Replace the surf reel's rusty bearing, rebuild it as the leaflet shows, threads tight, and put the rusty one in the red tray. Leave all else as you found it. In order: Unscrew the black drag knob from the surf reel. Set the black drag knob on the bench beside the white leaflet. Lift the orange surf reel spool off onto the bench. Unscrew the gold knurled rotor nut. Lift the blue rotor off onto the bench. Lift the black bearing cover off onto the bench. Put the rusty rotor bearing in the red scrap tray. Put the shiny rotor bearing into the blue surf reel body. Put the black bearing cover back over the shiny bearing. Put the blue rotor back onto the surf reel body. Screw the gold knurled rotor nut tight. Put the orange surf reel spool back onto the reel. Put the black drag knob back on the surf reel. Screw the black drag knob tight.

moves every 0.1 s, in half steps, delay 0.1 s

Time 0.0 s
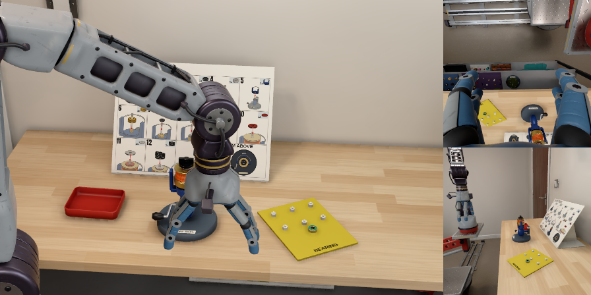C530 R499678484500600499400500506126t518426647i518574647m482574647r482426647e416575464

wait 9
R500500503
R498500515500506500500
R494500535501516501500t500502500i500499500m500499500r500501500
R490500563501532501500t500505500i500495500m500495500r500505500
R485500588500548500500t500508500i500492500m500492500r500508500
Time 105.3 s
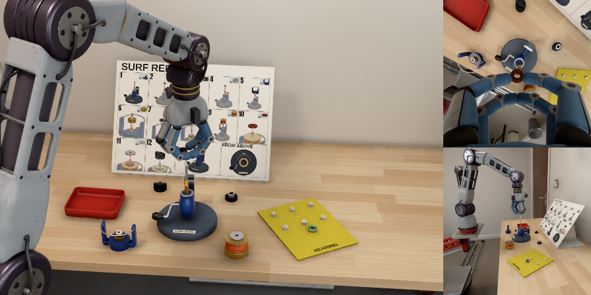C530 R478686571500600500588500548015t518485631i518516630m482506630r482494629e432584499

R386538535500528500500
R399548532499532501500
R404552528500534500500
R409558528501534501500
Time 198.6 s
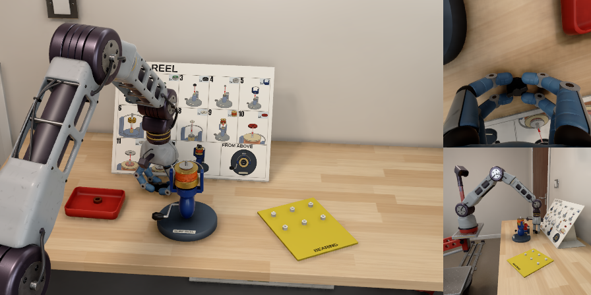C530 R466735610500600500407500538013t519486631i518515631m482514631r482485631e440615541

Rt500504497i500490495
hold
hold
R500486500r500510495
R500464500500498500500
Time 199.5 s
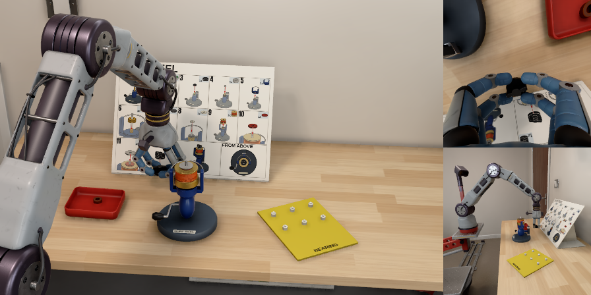C530 R466717609501600500404500527013t519485630i518514631m482513631r482485631e437606533

R522400461500434500500
R527408449500428500500
R533420435499426501500
R538432426499426501500
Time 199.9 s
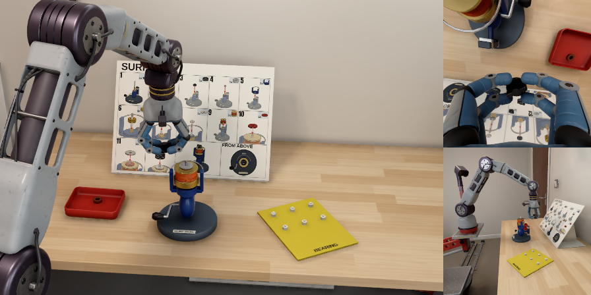C530 R471697598500600500403500477013t519485630i518514631m482513631r482485631e437595520

R544450417500434500500
R546464410500444500500
R543482416499458499500
R538494428499472499500
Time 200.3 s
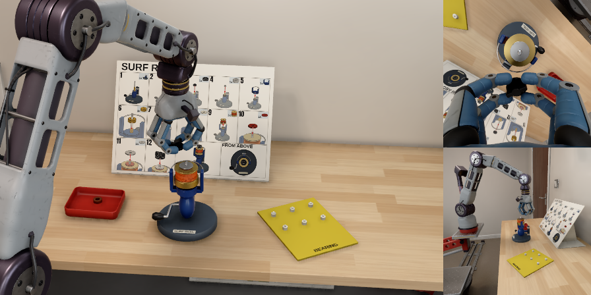C530 R480689580500600500421500439013t519485630i518514631m482513631r482485631e437588506

R525502450499484499500
R514504471500492500500
R506504489500496500500
R503502497
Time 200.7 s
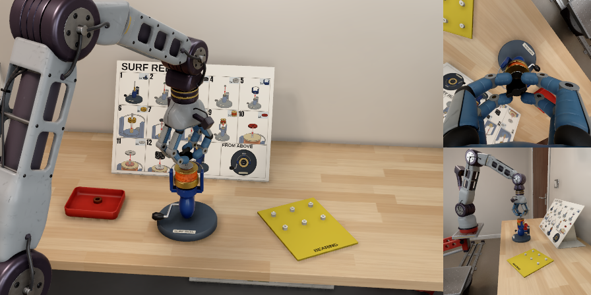C530 R484689572500600500426500433013t519485630i518514631m482513631r482485631e437586502

hold
R500500500
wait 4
R500502500
R500506500
R500510500
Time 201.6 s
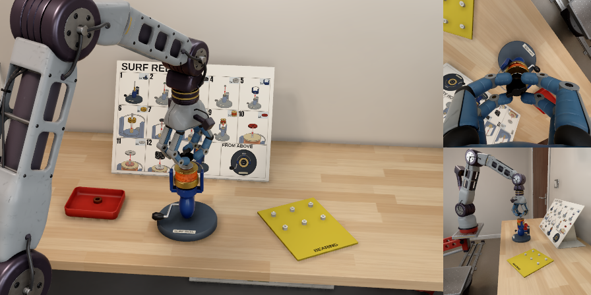C530 R484690572500600500426500433013t519485630i518514631m482513631r482485631e437586502

R500510500
R500508500
R500508500
R500510500
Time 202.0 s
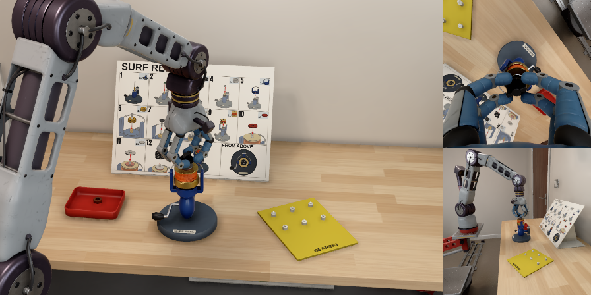C530 R484692572500600500426500433013t519485630i518514631m482513631r482485631e438586503

R500514500
R500510500
R500500500
hold
hold
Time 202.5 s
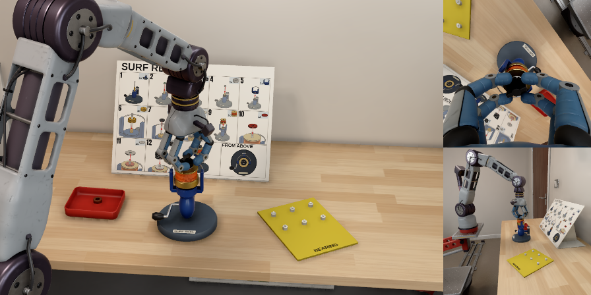C530 R484693572500600500426500433013t519485630i518514631m482513631r482485631e438587503

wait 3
R501500501500508500500
R501500501500548500500
R501500501499594501500
R501500501499616501500
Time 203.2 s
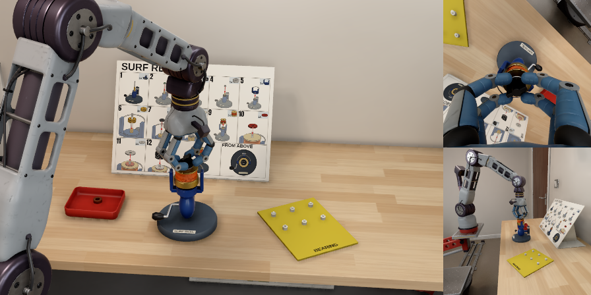C530 R484693572500600500408500462013t519485630i518514631m482513631r482485631e438587503

R501500501500622500500
R500500500500622500500
R500500500499622501500
R500500500499620501500
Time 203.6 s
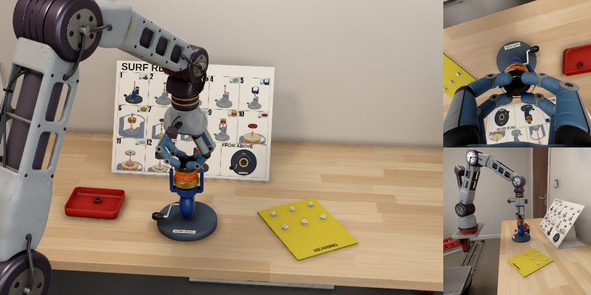C530 R484693572500600500408500538013t519485630i518514631m482513631r482485631e438587503

R500500500500620500500
R500500500500620500500
R500500500499622501500
R499500499499622501500
